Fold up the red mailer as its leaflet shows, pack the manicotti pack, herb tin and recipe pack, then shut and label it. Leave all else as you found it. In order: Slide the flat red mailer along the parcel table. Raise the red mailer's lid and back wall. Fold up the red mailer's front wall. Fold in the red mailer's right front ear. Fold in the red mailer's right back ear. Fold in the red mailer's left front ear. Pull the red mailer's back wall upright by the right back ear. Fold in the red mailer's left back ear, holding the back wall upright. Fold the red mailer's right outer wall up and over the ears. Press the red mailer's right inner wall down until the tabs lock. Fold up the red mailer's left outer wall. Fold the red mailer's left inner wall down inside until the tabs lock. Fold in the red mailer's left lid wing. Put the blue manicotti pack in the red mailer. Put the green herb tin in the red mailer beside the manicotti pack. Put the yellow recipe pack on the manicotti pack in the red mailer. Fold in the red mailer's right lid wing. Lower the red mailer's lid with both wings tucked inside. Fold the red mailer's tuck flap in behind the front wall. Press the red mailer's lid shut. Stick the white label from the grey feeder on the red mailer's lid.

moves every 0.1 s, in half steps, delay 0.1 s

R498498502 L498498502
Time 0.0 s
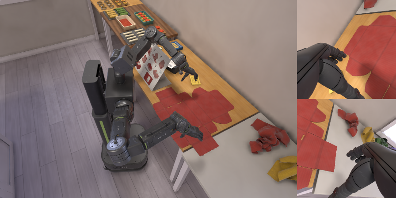C550 R556715370500600500600500507081t513490603i518589604m503590605r489590602l476588586e467678332 L570715480500600500400500493081t513510603i518411604m503410605r489410602l476412586e504665543

R498496502 L498496502
R498488502e502488500 L498488502e502490500
R498476502e502476500 L498478502e502478500
R498464502e502464500 L498464502e502466500
R496452501e502454500 L497454504e500456500
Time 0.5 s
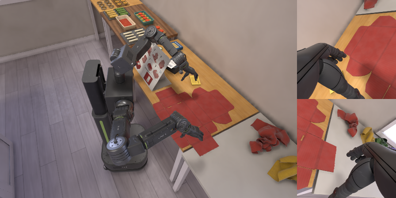C550 R556713370500600500600500507081t513490603i518589604m503590605r489590602l476588586e467675332 L570712480500600500400500493081t513510603i518411604m503410605r489410602l476412586e504662543

R498442502e502446502 L498442502e500450500
R498434502e502442502 L498436502e498446500
R498440502e502444502 L498440502e500448498
R498444502e502446502 L498446502e500448500
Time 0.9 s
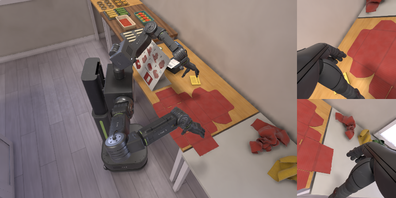C550 R556703370500600500600500507081t513490603i518589604m503590605r489590602l476588586e467665332 L570702480500600500400500493081t513510603i518411604m503410605r489410602l476412586e504652542

R498448502e502448500 L498448502e500450500
R498446502e502448500 L498446502e500450500
R498448502e502450500 L497448504e502450500
R498446502e502448500 L497448504e502450500
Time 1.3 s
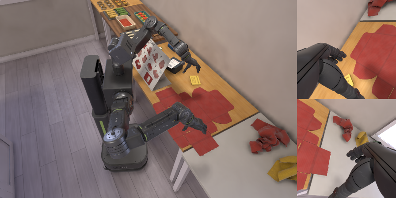C550 R556694370500600500600500507081t513490603i518589604m503590605r489590602l476588586e467656332 L570693480500600500400500493081t513510603i518411604m503410605r489410602l476412586e504644542

R498446502e502446500 L498446502e502448500
R497444504e502444500 L498444502e500446498
R498446502e502446500 L498448502e502448498
R496448501e502446500 L498448502e502448500
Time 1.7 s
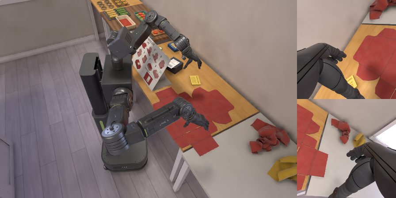C550 R556684370500600500600500507081t513490603i518589604m503590605r489590602l476588586e467647332 L570684480500600500400500493081t513510603i518411604m503410605r489410602l476412586e504634542

R496444501e500444500 L498446502e502448500
R497444504e502444500 L498444502e500446500
R497444504e502444500 L497444504e500446500
R498446502e502446500 L497446504e500446500
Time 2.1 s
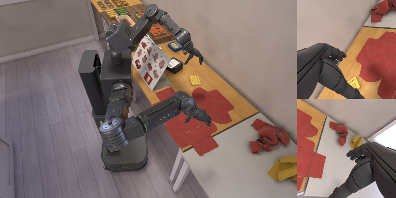C550 R556675370500600500600500507081t513490603i518589604m503590605r489590602l476588586e467638332 L570675480500600500400500493081t513510603i518411604m503410605r489410602l476412586e504625542

R498446502e502446500 L498446502e500448500
R498446502e502448500 L498448502e502450498
R498448502e502448500 L498448502e502450498
R496452501e502450500 L498454502e502450500
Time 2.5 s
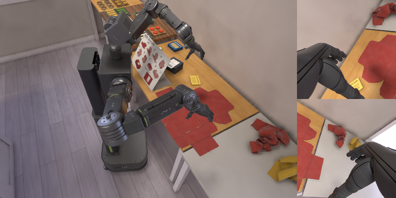C550 R556666370500600500600500507081t513490603i518589604m503590605r489590602l476588586e467629332 L570666480500600500400500493081t513510603i518411604m503410605r489410602l476412586e504616542

R496462501e502454498 L498462502e504454501
R495474503e502466498 L498474502e504468501
R497486504
hold
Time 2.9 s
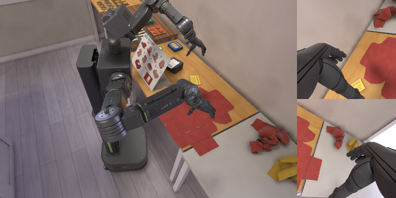C550 R556660370500600500600500507081t513490603i518589604m503590605r489590602l476588586e467622332 L570660480500600500400500493081t513510603i518411604m503410605r489410602l476412586e505609543

L497498504
hold
hold
hold
hold
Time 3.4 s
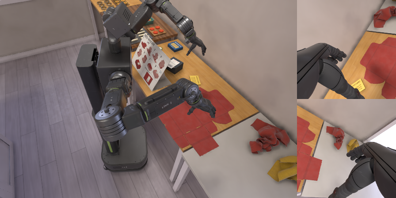C550 R556660370500600500600500507081t513490603i518589604m503590605r489590602l476588586e467622332 L570659480500600500400500493081t513510603i518411604m503410605r489410602l476412586e504609543

B499494504
L498498502 B499485511
B498475519
B498466525
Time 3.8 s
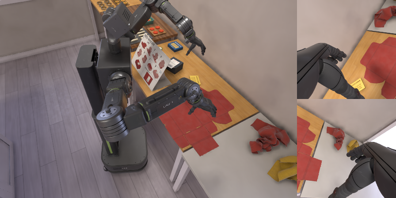C550 R558659369500600500600500510081t513490603i518589604m503590605r489590602l476588586e470622327 L569659480500600500400500490081t513510603i518411604m503410605r489410602l476412586e502609539

B497458531
B497451536
B496445541
B496441544
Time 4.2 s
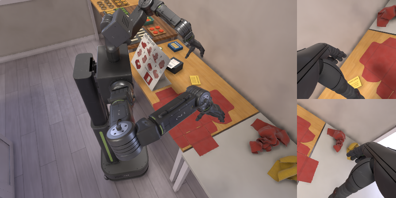C550 R567660361500600500598500520081t513490603i518589604m503590605r489590602l476588586e483622311 L566659472500600500402500480081t513510603i518411604m503410605r489410602l476412586e493609525

B496439546
B497438546
B497439545
B497441543
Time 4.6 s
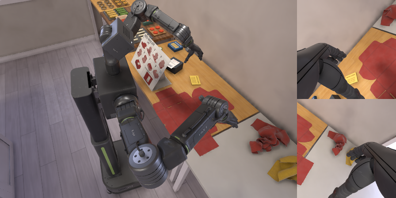C550 R579660352500600500595500533081t513490603i518589604m503590605r489590602l476588586e503622292 L563659462500600500406500467081t513510603i518411604m503410605r489410602l476412586e484609506

R498498502 B497446540
B497452536
B497459531
B497467525
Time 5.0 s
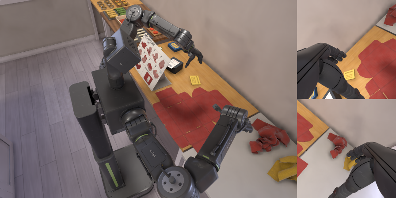C550 R590660346500600500590500543081t513490603i518589604m503590605r489590602l476588586e520622279 L562659454500600500410500457081t513510603i518411604m503410605r489410602l476412586e478610490

B498476518
B499486510
hold
hold
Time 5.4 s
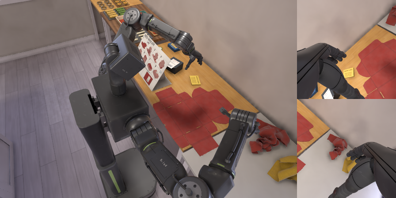C550 R593660345500600500589500546081t513490603i518589604m503590605r489590602l476588586e526622275 L562659452500600500411500454081t513510603i518411604m503410605r489410602l476412586e477610484

hold
hold
hold
hold
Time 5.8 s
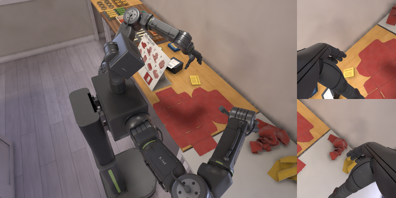C550 R593660346500600500589500546081t513490603i518589604m503590605r489590602l476588586e526622275 L562659452500600500411500454081t513510603i518411604m503410605r489410602l476412586e477609484

hold
hold
hold
hold
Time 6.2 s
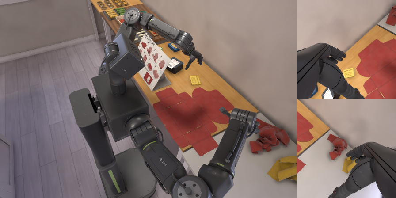C550 R593660345500600500589500546081t513490603i518589604m503590605r489590602l476588586e526622275 L562659452500600500411500454081t513510603i518411604m503410605r489410602l476412586e477609484

R496504497504500501500
R497516495510500502500
R494534497515500505500
R493550507523498508500e514578476
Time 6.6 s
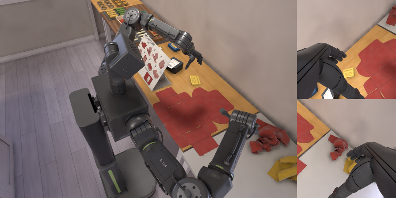C550 R593662345498600505589499546081t513490603i518589604m503590605r489590602l476588586e526627273 L562659452500600500411500454081t513510603i518411604m503410605r489410602l476412586e477609484

R487566526530494512500e526608478
R479576561536486513500e541634487
R465578604538476513500
R447570651539464511500e584650539
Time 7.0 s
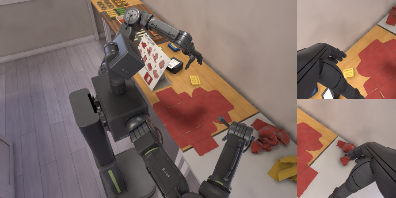C550 R590675354490597524586496551081t513490603i518589604m503590605r489590602l476588586e532647271 L562659452500600500411500454081t513510603i518411604m503410605r489410602l476412586e477609484

R423554691535450508500e602640575
R393528723530438501500e617614608
R361504733523428494500e624574638
R333490720517424487500e617536653
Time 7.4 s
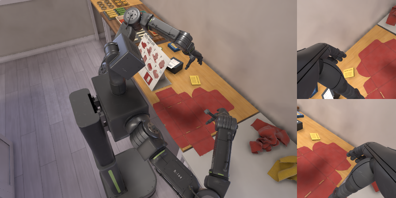C550 R574682389477590536564487575081t513490603i518589604m503590605r489590602l476588586e551668287 L562659452500600500411500454081t513510603i518411604m503410605r489410602l476412586e477609484

R313484692510422479500e605498665
R310488653503426474500e585472659
R321498614497434471500e564454652
R344506578495444471500e544442632
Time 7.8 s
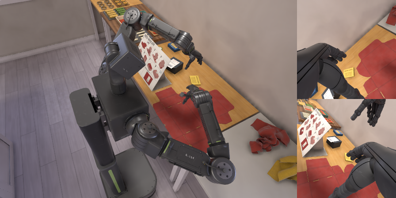C550 R542680419475593527523479595081t513490603i518589604m503590605r489590602l476588586e567666315 L562659452500600500411500454081t513510603i518411604m503410605r489410602l476412586e477609484

R375512549494454475500e528448603
R412514527493468481500e518458572
R449510511496480487500e506472544
hold
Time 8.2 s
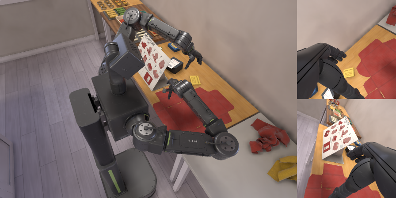C550 R525683425483597519499481598081t513490603i518589604m503590605r489590602l476588586e571658330 L562659453500600500411500454081t513510603i518411604m503410605r489410602l476412586e477610484

hold
hold
hold
hold
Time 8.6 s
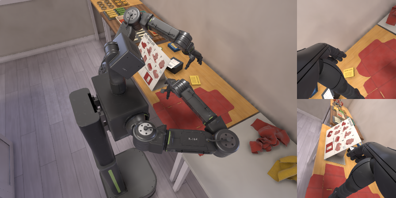C550 R524683425483597519497481598081t513490603i518589604m503590605r489590602l476588586e571657331 L562659452500600500411500454081t513510603i518411604m503410605r489410602l476412586e477609484

R498500500
Rt500501500i500499500m500499500r500499500l500499500 L498500500t500499500i500501500m500501500r500501500l500501500
R520518489498512500500t500505501i500495501m500495500r500495500l500497502 L500526514500498498500t500496501i500505501m500505500r500505500l500503502
R553544479498526498500t500504501i500495501 L500564535503496496500t500496501i500505501
R581568470499538496500t500508501i500493501m500495500r500495500 L501596553505494493500t500496501i500503501m500501500r500504500l500503502
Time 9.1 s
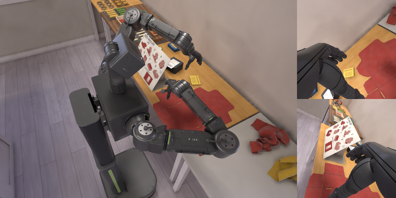C550 R528686424485597519503481598080t513493604i518585605m503586605r490586602l476586587e570659328 L562663455501600500412501453080t513508604i518415605m503414605r490414602l476414587e477611485

R591576466499544494500i500494500m500495500r500495500l500498501 L503612562505492493500m500502500l500502501
R594578462497544493500t500505500m500495500r500495500l500497502 L503614562506492491500e505552529
R592578462497546493500t500504500i500496500m500495500r500495500 L501614561505492493500i500501500e508552526
R592580462497546493500t500504500i500495500m500495500r500495500l500497501 L501612561506492491500e508556526
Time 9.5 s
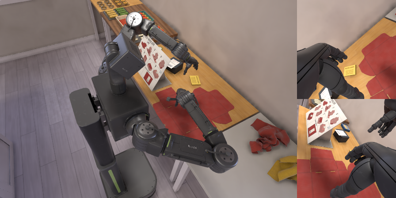C550 R545699418493598521528482594067t513500605i518578605m503580605r490580602l476582589e567666316 L563683466505600504414506449077t513505605i518416606m503416605r490415602l477418589e478620491

R594578464497546491500t500505500i500495500m500495500r500495500l500496502 L501612563505492493500e508576534
R594578464497546491500t500504500i500495500m500495500r500495500l500495502 L501614563505492493500e506586536
R593578466497546493500t500504500i500495500m500495500r500495500l500494502 L503614563505492493500e507594532
R593580466497546493500t500504500i500495500m500495500r500495500 L503614563504492491500e501598529
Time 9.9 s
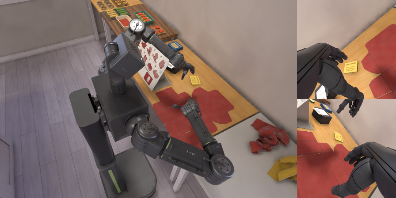C550 R561713412502598520552482584056t513505605i518572605m503574605r490574602l477576591e563673309 L564703477509599507417511446076t513505605i518417606m503416605r490415602l477418589e479633497

R594580464497546493500t500504500i500495500m500495500r500495500l500494500 L503614563506492491500
R594580464497546493500t500504500i500495500m500495500r500495500 L501614563506492491500
R594578464499546494500t500504500i500495500m500495500r500495500l500497500 L501614563506492491500
R595578466499546492500t500504500i500495500m500495500r500495500l500495500 L503614563506492491500
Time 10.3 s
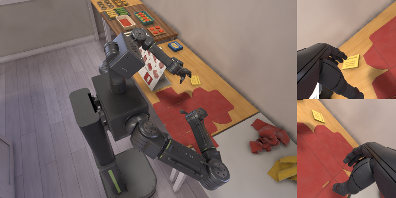C550 R578727406510598517572481567045t513509605i518566605m503568605r490568602l477570592e561679307 L565723488513599510420517442076t513505605i518417606m503416605r490415602l477418589e479649500

R595578466497546491500t500504500i500495500m500495500r500495500l500495500 L503614563506492491500
R595578466497546491500t500504500i500495500m500495500r500495500e496536524 L503614563506492491500
R595578466497546493500t500504500i500495500m500495500r500495500l500496500e499534530 L503612563506492491500
R595576466499546494500t500504500i500495500m500495500r500495500l500495500 L501584549
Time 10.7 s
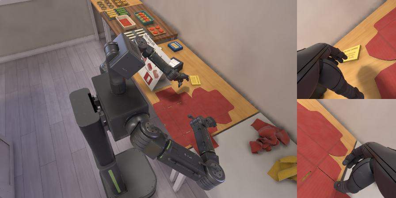C550 R595741400518598512586479546035t513514605i517560605m504562605r490562602l477564592e559685310 L566743499517598514424522439076t513505605i518417606m503416605r490415602l477418589e481663499

R593576468499544494500t500505500i500495500m500495500r500495500l500495500 L501546527
R571558476499534494500t500505500i500495500m500495500r500495500l500495500
R539532485499520496500t500505500i500495500m500495500r500495500l500495500
Rt500505500i500495500m500495500r500495500l500495500
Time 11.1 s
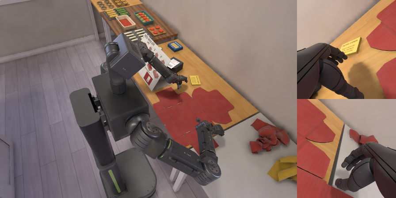C550 R609752395522597507593477527023t513519605i517554605m504556605r490556602l477558592e559691315 L566750503518597515425524439076t513505605i518417606m503416605r490415602l477418589e481667498

Rt500505500i500495500m500495500r500495500l500495500
Rt500505500i500494500m500495500r500495500l500495500
Rt500505500i500494500m500495500r500495500l500495500
Rt500505500i500494500m500495500r500495500l500495500
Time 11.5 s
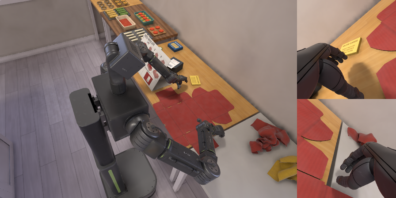C550 R609752395523597506594476526011t513525605i517547606m504550605r490550602l477552592e559691316 L566749503519597515425524439076t513505605i518417606m503416605r490415602l477418589e481667498

Rt500506500i500494500m500495500r500495500l500495500
Rt500506500m500495500r500495500l500494500
Rt500506500m500495500r500495500 L498496500
Rt500506500
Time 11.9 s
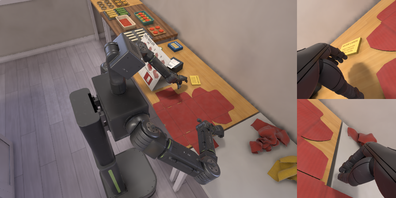C550 R609752395523597506594476526000t513531605i517541605m504544606r490544602l476545592e559691316 L566749503519597515425524439076t513505605i518417606m503416605r490415602l477418589e481667498

R498498500t500505499m500499499
Rt501512496i500495498m500497498
Rt500505498i500498499m500499499
Rt500505498m500498500
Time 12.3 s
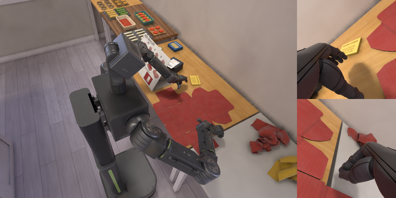C550 R609752395523597506594476526000t512534605i518541605m503541604r490542602l476544592e559691316 L566749503519597515425524439076t513505605i518417606m503416605r490415602l477418589e481667498

R496504499m500499500 L496504497
R494520497 L495520495
R491536494 L491536494
R487546492 L487546494
R480542488t501505498 L482544489500502500500
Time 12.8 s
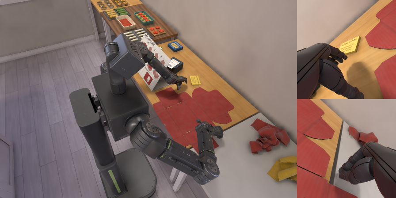C550 R608756395523597506594476526000t512533605i518540605m503541605r490542602l476544592e558693316 L566753502519597515425524439076t513505605i518417606m503416605r490415602l477418589e481671497

R470528474500494500500e489504480 L480530474500510500500
R460512462500488500500e489490457 L478512462500520498500
R454508451500484500500e487484445 L474508453500526500500
R454508449500482500500t501510495i500493497m500496498 L474508451500528500500t502506499
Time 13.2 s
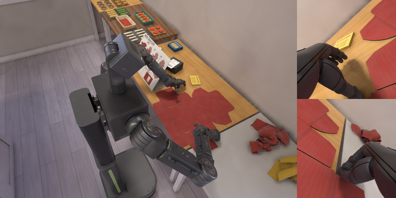C550 R603760391523597507592476530000t512537603i518542605m503542605r490542602l476544592e556693311 L563757498520597514421524444070t511499606i518417606m503416605r490415602l477418589e479672498

R454508449500482500500t503523487i499485493m501492496 L474508451500530500500t502509498
R454508451500482502500t506533477i497479488m501489494 L474508451500530498500t503510498
R452506451500482502500 L472508450500530498500t503512498
R452506451500482502500i499480488 L472508450500528498500t504512498
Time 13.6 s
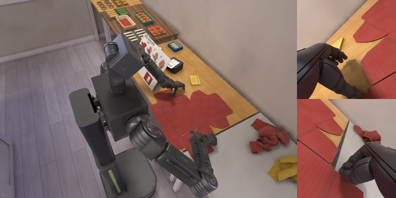C550 R596760383523597510589475539000t511540601i517540604m504542605r490542602l476544592e552690300 L559757490522597510412524459070t510499605i518417606m503416605r490415602l477418589e475672500

R452506449500482502500i498481488r500499500l500499500 L474508451500528500500t505512497
R452506449500482502500t507528481i498482490r500498500l500496500 L474508451500530500500t505511497
R452506449498482502500t506526484i497482490m501489495r500496500 L474508451500530498500t506510497e489500504
R455506455498482502500t505521489i498485492m500491496r500497500 L474508455500528498500t506508498e487504504
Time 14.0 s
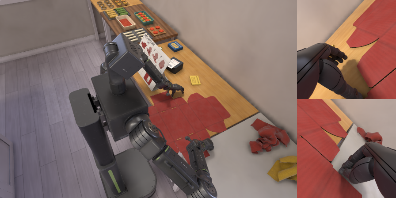C550 R588760375521597513584475549000t511541601i518538604m504543605r490541602l476542592e548686291 L555757482522597506406523474077t511506604i518417606m503416605r490415602l477417589e472671501

R465508467500482502500t504515492i499488494m501493497l501498500 L478510466500524498500e487506504
R475510479500484502500t503505497i499493497m502496498 L482510476498518498500t506505499
Rt502497501i501498499m502497500 L488510488498512498500t507504499
Rt501495501i502498499m502497499 Lt507503499
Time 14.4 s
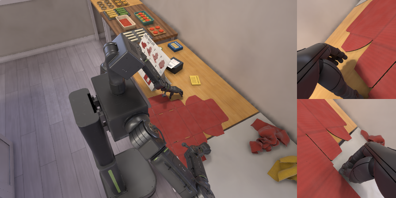C550 R583760370520597514578475557000t511543601i518539604m502543605r490538602l477540592e545683287 L552757476523597503404523487079t511508604i518417606m503416605r490415602l477417589e471671502

R494510497500498502500
Ri500499500m501496499 Lt505502500
Rt500498500
Lt504500500
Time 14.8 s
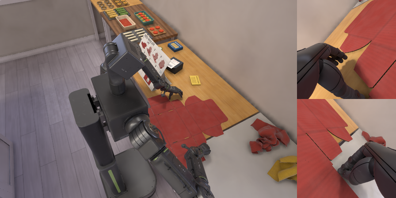C550 R583760369520597514578475558000t511539601i520537604m503544605r490538602l477540592e545682287 L551757476523597502403523489080t514509604i518417606m503416605r490415602l477417589e471670502

R500500502501500504500 L495502493500500498500t503499500
R515472507508500510500 L488482474502504500500
R532448512518498515500i501500500 L481464446502508502500t503499501e493486505
R546444514526498523500i501504501m500498499r500504500l500504500 L468464415501514506500t500499501
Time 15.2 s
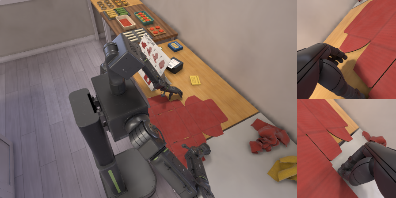C550 R584758370517597517578477557000t510538601i519537604m503542606r490538602l477539592e546680286 L551756474522598502403522490078t516508604i518417606m503416605r490415602l477417589e470669502

R546460514534498528500 L458476395500518510500t497498501e507500497
R546476514537498533500 L451492386501522514500t496497500e520512489
R548482515539498533500t499499500 L452498382501522516500t497498500e533510486
R550484517539496533500 L452500382499522516500e544506481
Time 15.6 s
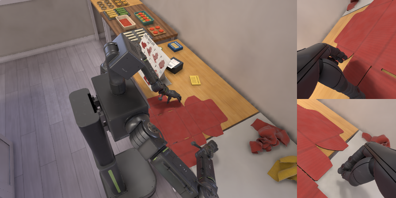C550 R591751373500594535581480554000t510538601i519538604m503542606r490542602l477543592e548676286 L544752456516599501401516501076t514505605i518417606m503416605r490415602l477417589e473670501

R550484517539498533500 L450500381499522516500e553506475
R550484517539498533500 L450500381500522514500e558510470
R548484515539498531500 L449502385501522514500e564514463
R548484515539498531500i501504501 L454516394501520514500e562524458
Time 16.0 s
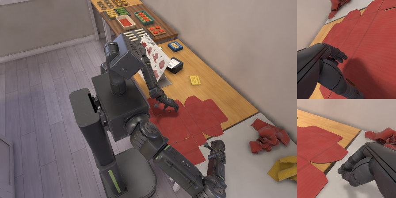C550 R600748377481581556584484551000t510538601i519538604m503542606r490542602l477543592e555673293 L535752435507600500401507514076t513505605i518417606m503416605r490415602l477417589e482672496

R548484517539496533500 L463528412500516512500e552530459
R545486518539496533500 L475536445
R540488517533496530500i502504501 L486532475500504500500
R524492512521498518500 L493520495504502489500
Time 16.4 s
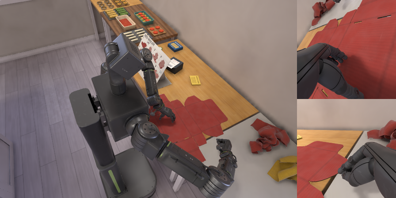C550 R608745380465560572586490550000t510538601i519538604m503542606r490542602l477543592e560675304 L530757421500600500403500522076t513505605i518417606m503416605r490415602l477417589e489677491

R509494508511500508500 L492508499508500477500
L490500498511500472500e471546501
L488498498512500468500e462556499
L490500498512500468500e453562500
